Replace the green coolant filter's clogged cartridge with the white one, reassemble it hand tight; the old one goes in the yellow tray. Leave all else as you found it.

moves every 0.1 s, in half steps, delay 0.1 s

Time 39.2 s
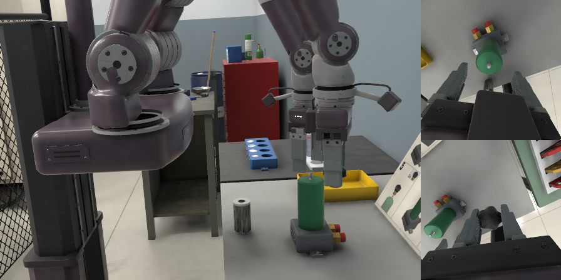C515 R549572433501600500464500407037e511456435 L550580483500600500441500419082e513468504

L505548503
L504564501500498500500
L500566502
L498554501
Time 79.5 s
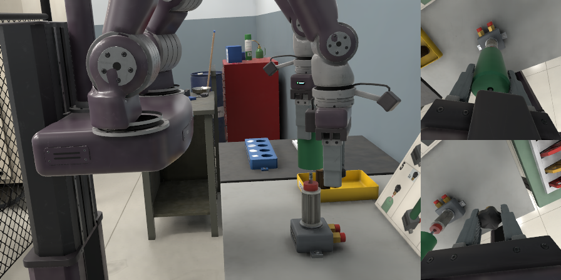C515 R549572433501600500464500407037e510457435 L551564483501600500441500419057e509456507

L498558501
L498566501
L498578501
L496582501
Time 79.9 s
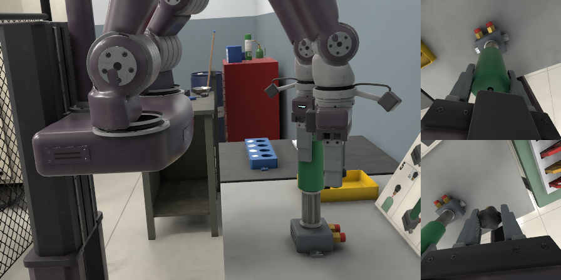C515 R549573433501600500464500407037e510457435 L551578483499600500442500419057e515462504

L498574501
L498560501
L498544501
L496530501
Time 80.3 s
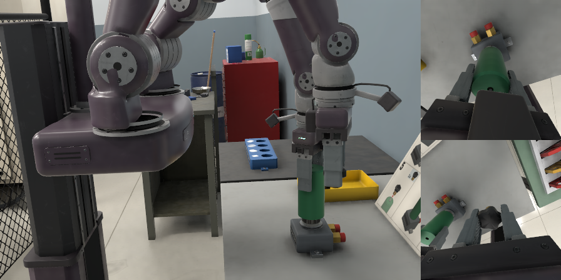C515 R549573433501600500464500407037e510457435 L551594483499600500442500419057e522474500

L498526501
L498524501
L498512501
hold
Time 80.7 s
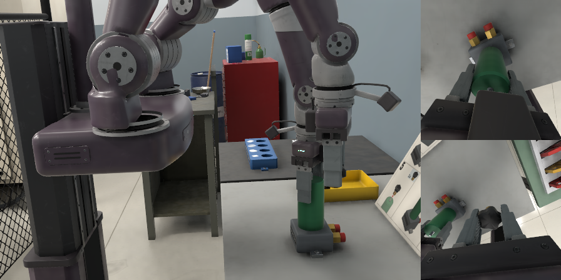C515 R549572433501600500464500407037e510457435 L551599483500600500442500419057e525479498

hold
L498502500500500500525
hold
hold
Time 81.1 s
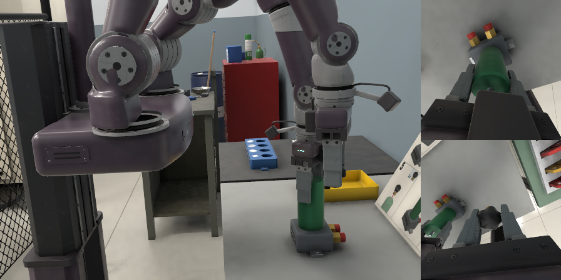C515 R549573433501600500464500407036e510457435 L551599483500600500442500419072e525479498

hold
hold
L497498503
hold
hold
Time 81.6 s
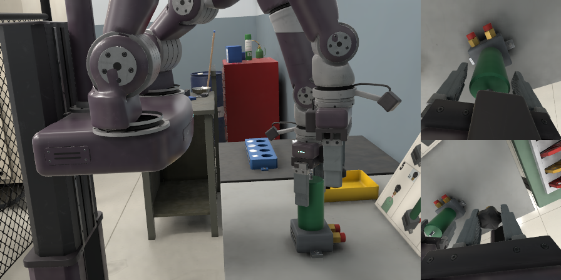C515 R549573433501600500464500407036e510457435 L551600483500600500442500419082e525479498

hold
L500476500
L500452502
L495428511
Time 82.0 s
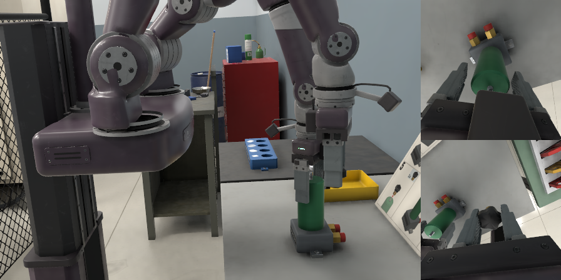C515 R549573433501600500464500407036e510457435 L551596483500600500442500419082e524478498

R497498505 L492414525
R498500524498492500500 L489416545500500500500
R499504547498484500500 L487428565
R499508572500476500500 L482444582
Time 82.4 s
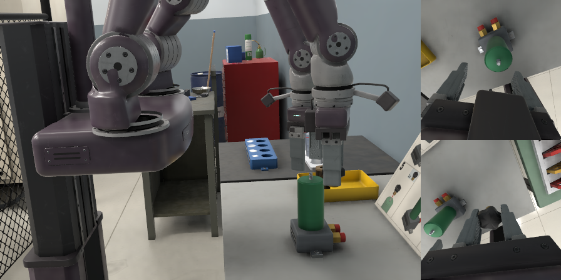C515 R549573436501600499468500405036e510457436 L550579490500600500442500419082e517464505

R500510586502468500500 L480458590
R500510593502466500500 L479470596
R498510594502466500500 L477478597
R498510592502466500500 L477486597
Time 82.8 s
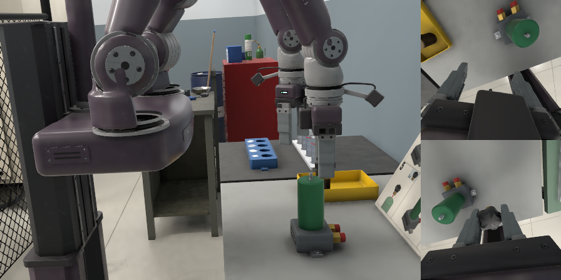C515 R550575454500600499490499401036e512459446 L546571509500600499442499419082e511455518

R498512592502466500500 L477492597
R498512592502466500500 L476498599502500500500
R499510588502468499500 L478500593
R499508574502474499500 L482504576
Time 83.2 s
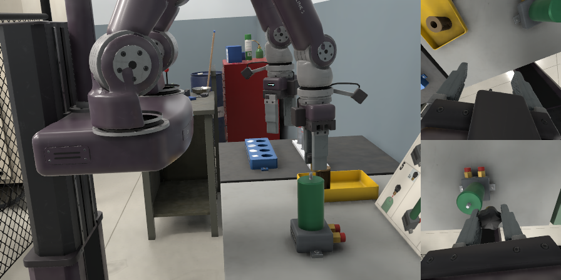C515 R550578474500600499515499401036e513463458 L542570530501600499442499419082e508451530

R497506555502480500500 L487504553
R498502526502488500500 L492502525
R501498506 L496500507
R499498498
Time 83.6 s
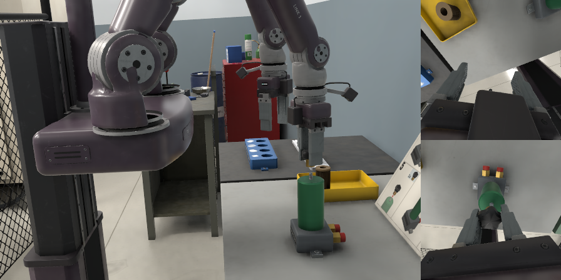C515 R550579484500600499528499404036e513466464 L540571540500600499442500419082e507451536

hold
hold
hold
R499498498
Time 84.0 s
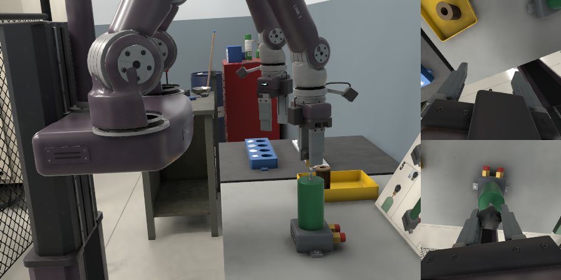C515 R550579484500600500527500404036e513466464 L540571540500600500442500419082e508451536

L497498497
hold
hold
L499498498
